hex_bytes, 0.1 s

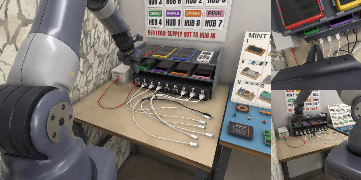R -22 351 828, 21 91 35, 86 0 -51, 8. Base. Camera 471, -3 49 87, 100 7 0

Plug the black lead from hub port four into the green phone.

8238018107FF7F87F8FEF800800800
